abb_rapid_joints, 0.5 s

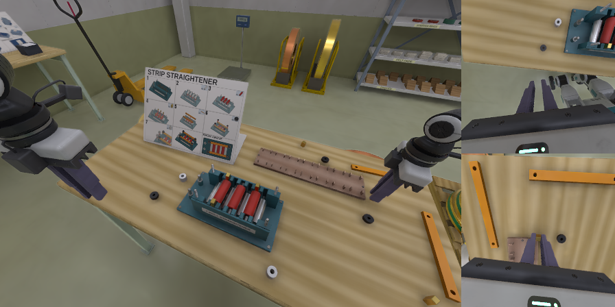R joints 94 64 -108 89 92 -76 -39, 477 -407 44, 0 0 -100, -90 43 0, 13. L joints 112 79 -100 128 101 -97 -135, 332 329 178, 0 0 -100, -7 -100 0, 18. Torso joints 346. Base. Camera 151 8 517, 70 7 -72, 10 -100 0
T_ROB_R: MoveAbsJ [94.2,63.6,-108.0,89.2,91.9,-75.9,-39.3], vmax, fine, tool0;
T_ROB_R: g_MoveTo 13.4;
T_ROB_L: MoveAbsJ [112.0,79.2,-99.5,128.1,100.9,-96.9,-134.7], vmax, fine, tool0;
T_ROB_L: g_MoveTo 18.0;
Set_torso [346.0];
Set_base [0.0,0.0,0.0];

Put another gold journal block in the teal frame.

T_ROB_R: MoveAbsJ [103.3,57.5,-105.2,97.1,96.4,-85.6,-27.4], vmax, fine, tool0;
T_ROB_R: g_MoveTo 0.0;
T_ROB_L: MoveAbsJ [111.9,79.2,-99.6,128.1,100.8,-96.7,-134.7], vmax, fine, tool0;
Set_base [-0.2,-0.1,0.0];
